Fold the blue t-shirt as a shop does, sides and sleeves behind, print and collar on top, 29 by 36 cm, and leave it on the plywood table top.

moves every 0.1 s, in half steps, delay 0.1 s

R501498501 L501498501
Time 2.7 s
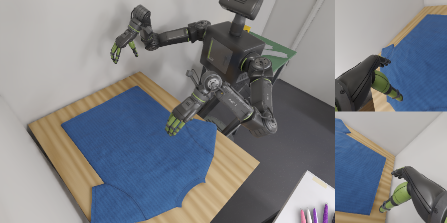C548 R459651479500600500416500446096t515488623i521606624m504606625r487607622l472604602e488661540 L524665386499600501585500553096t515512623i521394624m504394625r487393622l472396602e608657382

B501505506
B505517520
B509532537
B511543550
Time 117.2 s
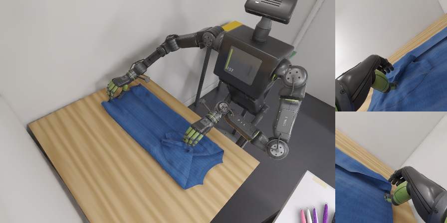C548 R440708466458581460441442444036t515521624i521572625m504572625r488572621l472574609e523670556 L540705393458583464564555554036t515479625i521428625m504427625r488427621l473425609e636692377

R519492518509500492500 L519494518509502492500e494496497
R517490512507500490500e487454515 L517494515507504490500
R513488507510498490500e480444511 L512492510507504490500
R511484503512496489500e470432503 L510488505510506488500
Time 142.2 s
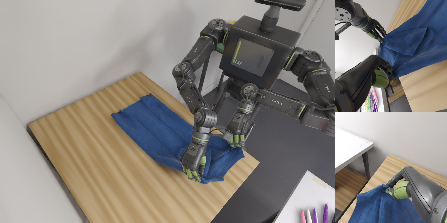C548 R543680335529591472431499427001t516537625i522553627m509553626r487548623l472549609e530644442 L585681375526591469573502568000t515457622i522442625m505443625r488449621l472447609e652622362

R519448482486502488500 L520448484489500486500
R519446482485504487500 L520446484488498487500e504458502
R517444484485504487500 L516444485486500485500e500432506
R516442485486502488500 L515442486488500487500e497418514
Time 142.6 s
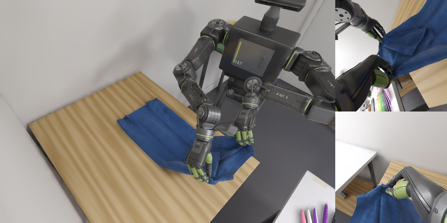C548 R548669330537585462430499429001t516537625i522553627m509553626r487548623l472549609e531642441 L590670371535585462573501569000t516457622i522442625m505443625r488449621l472447609e652615362

R517438486486502488500 L516438488488500487500e501414518
R516438488488502487500 L516438488488500490500e509422519
R513436488489502488500e503470492 L514438489489500491500e512430522
R512436486489502488500e500462492 L514436489489500491500e513436523
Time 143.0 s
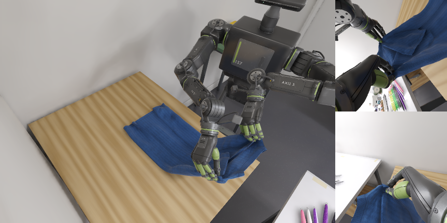C548 R552656326544577453428498430001t516537625i522553627m509553626r487548623l472549609e532639439 L594657367543578454573500568000t516457622i521442625m505443625r488449621l472447609e653597366

R512436489488500490500e499458493 L512434489489502491500e518448522
R510436490489500488500e497458494 L512436489490502493500e519444526
R509438492490502490500e500460494 L512438492490500493500e516448526
R509438492490502490500e502460496 L510438493490500493500e515462522
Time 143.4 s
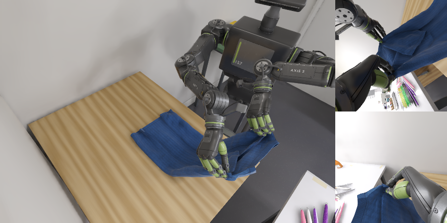C548 R555643322550569447428499431001t516537625i522553627m509553626r487548623l472549609e531631438 L597644363547571448574501567000t516457622i521442625m505443626r488449621l472447609e657584371

R509442495490502490500e504468496 L509442495492500491500e512474516
R506444497490500490500e503470497 L509444495492500491500e512476516
R506446497492500491500e503468497 L507446496492500494500e512468522
R503450497493502493500e503466500 L504450499492500494500e512464524
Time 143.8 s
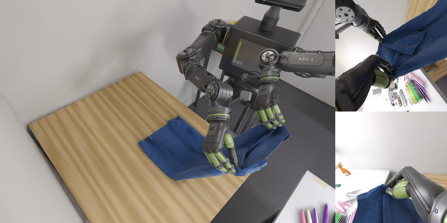C548 R557630320554561443427500431001t516537625i522553627m509553626r487548623l472549609e531623437 L599631361550565443574501567000t516457622i521442625m505443626r488449621l472447609e660577375

R504454499493502493500e503468500 L503454500493500496500e508470523
R503458500492500494500e503476500 L503460500493502496500e507480516
R501466501493500496500 L503466500496502496500
R500478503 L500478500497500497500
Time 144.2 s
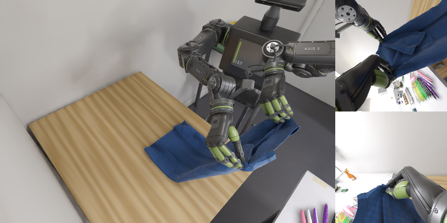C548 R558620319557555439427500432001t516537625i522553627m509553626r487548623l472549609e532616437 L600621360552560439575502567000t516457622i521442625m505443626r488449621l472447609e662570380

hold
L500498503
hold
hold
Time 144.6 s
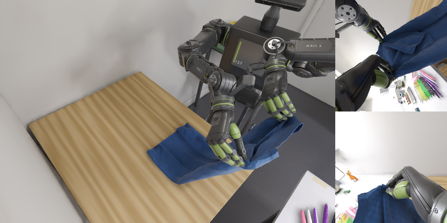C548 R558618319557554438427500432001t516537625i522553626m509553626r487548623l472549609e532615437 L601619360553559439575502566000t516457622i521442625m505443626r488449621l472447609e663569381

hold
L500498506
R500498506
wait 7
R495512510 L495512510
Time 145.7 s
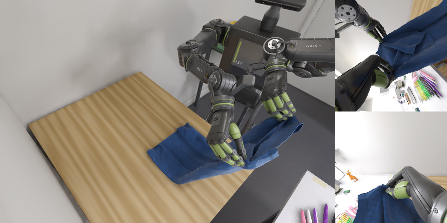C548 R558618319557554438427500432001t516537625i522553626m509553626r487548623l472549609e532615437 L601619360553559439575502566000t516457622i521442625m505443626r488449621l472447609e663569381

R491530514499500499500 L490530515497500497500
R484540518 L484542518
R482544519499500496500 L481544521497500497500e452506499
R482546522 L478548523494500497500e444492514
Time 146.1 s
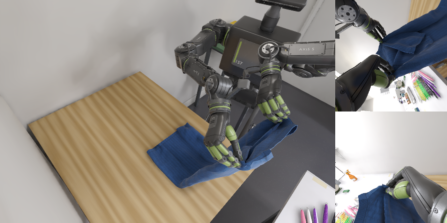C548 R557622320557553438427500432001t516537625i522553626m509553626r487548623l472549609e528620439 L599623361554558438575502567000t516457622i521442625m505443626r488449621l472447609e658571380

R481550526497498497500 L477552528494500497500e434492518
R476552530497498497500 L475552532496502496500e430508511
R474552533497500497500 L472554535e429520504
R471556536 L466556537499504499500
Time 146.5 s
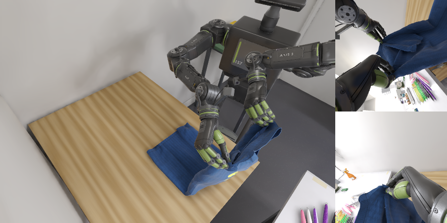C548 R552634325559551437427500432001t516537625i522553626m509553626r487548623l472549609e521628445 L594636367555554436575502566000t516457622i521442625m505443626r488449621l472447609e644570383

R466554540499498499500 L462554541499506501500
R462552544497498497500 L459554547500506503500
R460550548e466534549 L456552552503506503500
R457552551499500499500e466530554 L455552554501506501500
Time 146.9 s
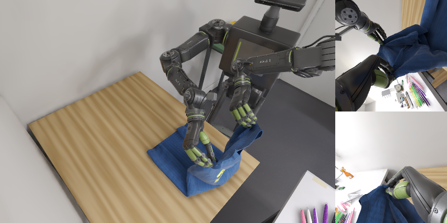C548 R544646333560549437427500431001t516537625i522553626m509553626r487548623l472549609e514637454 L586648375553553434577503563000t516457622i521442625m505443626r488449621l472447609e628577385

R456554552499500499500e469530557 L455554554501508501500e429552515
R456556552e473528556 L456554550503510503500e442572500
R456554550499500499500e476524556 L459552547504510507500e455584490
R458554548 L462550544504510507500e464588488
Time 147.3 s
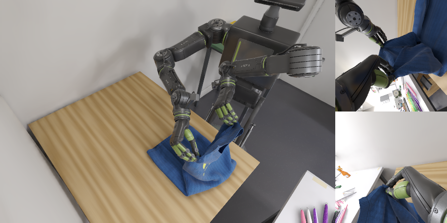C548 R536657343560547436427500432001t516537625i522553626m509553626r487548623l472549609e507644467 L577659386549555432580503560000t516457622i521442625m505443626r488449621l472447609e613588388

R459552550 L465548544505512506500e468588495
R460550548 L465546544505512506500e473584498
R462550547 L466546543504510507500e474582505
R462546544 L466544540504510507500e477568511
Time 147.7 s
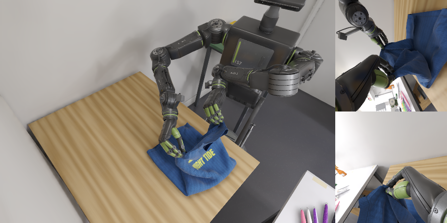C548 R524670355560547435427500432001t516537625i522553626m509553626r487548623l472549609e503648478 L566672397540560430585504552000t516457622i521442625m505443626r488449621l472447609e605607387

R463544543 L468542539504508507500e477560519
R466540540 L471538536504508507500e480552519
R469538537e494494517 L472536535504508507500e484552518
R471530533e492488521 L474532530503506506500m500514494e487550515
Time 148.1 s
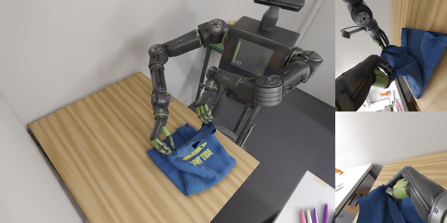C548 R517680363560547436427500432001t516537625i522553626m509553626r487548623l472549609e500649487 L559681404533563430588507548000t516457622i521442626m505442626r488449621l472447609e600621390

R475532532e490486518 L478532526504506504500e491550517
R478528529 L481526526504506504500t505467481e495546513
R481520523 L484520524501504504500i498524489r500501500l500501500e495542515
R491512514 L493512513
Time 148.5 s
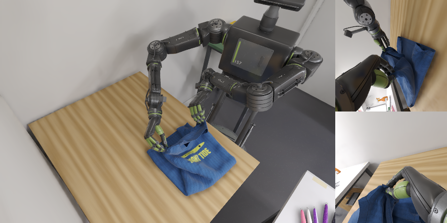C548 R510688370561547436427501432001t516537625i522553626m509553626r487548623l472549609e498646491 L552689412527566430590509543000t516457622i521442626m503443626r488449621l472447609e598632394

L500502503501502501500
Lt505466480m501514493
L503498500
hold
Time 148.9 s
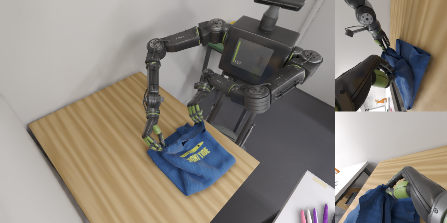C548 R508690372561547436427501432001t516537625i522553626m509553626r487548623l472549609e498644492 L551690413526567430590509542000t516457622i521442626m503443626r488450621l472448609e598635395

R504496502 Li498525489
L503498500
L504498499
Lr500501500l500501500
L504498499m503514493
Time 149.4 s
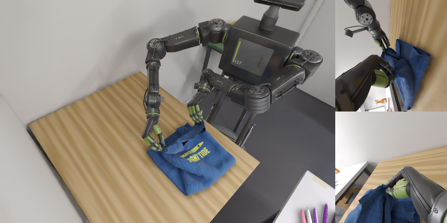C548 R508690372561547436427501431001t516537625i522553626m509553626r487548623l472549609e498644492 L551690413525567430590509542000t515457623i521442626m502444626r488450621l472448609e598635395

hold
hold
hold
Lm499514493
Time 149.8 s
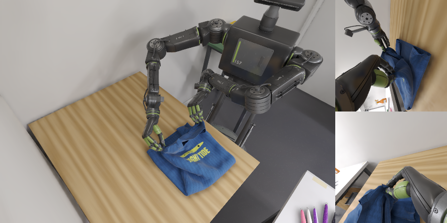C548 R508690372561547436427501431001t516537625i522553626m509553626r487548623l472549609e498644492 L551690413525567430590510542000t516457623i521442626m506444626r488451621l472449609e598635394

hold
hold
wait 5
R512484492 L510486493499498499500e499486499
R519472482 L516474485497496497500e500464492
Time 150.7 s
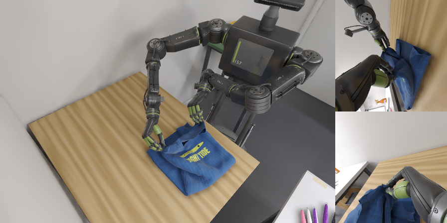C548 R508690372561547436427501431001t516537625i522553626m509553626r487548623l472549609e498644492 L551690413525567430590509542000t516457623i521442626m504444626r488451621l472449609e598635394

R523464475 L519464479497496497500e502456490
R525462474 L521462475497496497500e506452486
R528458471 L523460472496494496500e509448483
R531454468e505502487 L525456471497494494500e512448486
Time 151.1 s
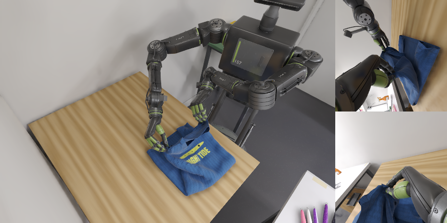C548 R512683367561547436427501432001t516537625i522553626m509553626r487548623l472549609e499646490 L554684408529565430589509544000t516457623i521442626m504444626r488451621l472449609e599626392

R532448464499500501500e507498469 L526452470497494494500e513446482
R532448461e510494463 L529450467497492494500e519446482
R535444459e510488461 L532448464495492494500e523446484
R538444459e510486458 L535448461495492494500e527446482
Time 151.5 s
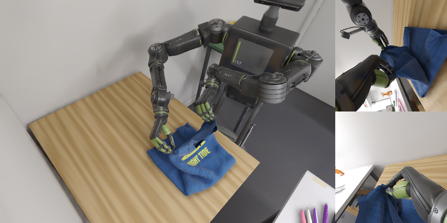C548 R518673360560547436427500432001t516537625i522553626m509553626r487548623l472549609e500646483 L560674402535562430587506548000t516457623i521442626m504444626r488451621l472449609e602614388

R541436459e513484455 L536444463496492496500e533444483
R542430457e514478451 L538438462496490496500e536438485
R545430455e517474448 L539436460496490496500e540426493
R547432456e520472445 L539436460496490496500e542418501
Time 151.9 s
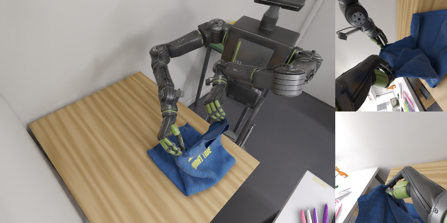C548 R526660350560547436427500432001t516537625i522553626m509553626r487548623l472549609e503642474 L568662393541558430584504554000t516457623i521442626m504444626r488451621l472449609e609601384

R548436455e524472444 L542440460495488494500e545416507
R549444453e529474443 L545444457496488496500e548418513
R552456451499500501500e536480442 L545452455496490496500e552424514
R554464446e543484440 L548460452496490496500e554444504
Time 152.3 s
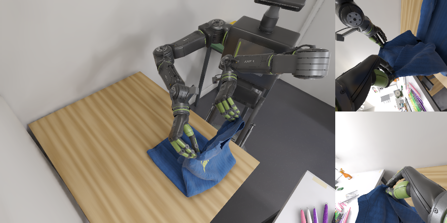C548 R535647340561547436427500432001t516537625i522553626m509553626r487548623l472549609e507636462 L576650384549555432580503560000t516457623i521442626m504444626r488451621l472449609e619583385

R557474444496500501500e547486439 L554470446499492496500e563468488
R560476441494500500500 L558474439499494499500
R558482442494500500500 L561478440499496499500
R554484446496500501500 L558482442499496499500
